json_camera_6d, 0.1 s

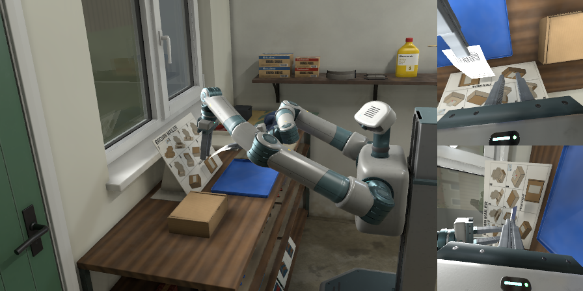R 56 4 1837, -90 20 40, 31 92 24, 0. L -57 40 1797, -11 91 39, -31 34 -89, 32. Base. Camera 821, -6 -94 -34
{"right": {"position": [0.056, 0.004, 1.837], "rotation": [0.316, -0.342, 0.885, 0.311, 0.919, 0.244], "gripper": 0.000}, "left": {"position": [-0.057, 0.040, 1.797], "rotation": [0.943, 0.223, -0.247, -0.313, 0.340, -0.887], "gripper": 0.032}, "base": [0.000, 0.000, 0.000]}

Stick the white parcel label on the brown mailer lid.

{"right": {"position": [0.056, 0.004, 1.837], "rotation": [0.316, -0.342, 0.885, 0.311, 0.919, 0.243], "gripper": 0.000}, "left": {"position": [-0.058, 0.040, 1.798], "rotation": [0.943, 0.223, -0.248, -0.313, 0.340, -0.887], "gripper": 0.032}, "base": [-0.002, 0.062, -0.001]}
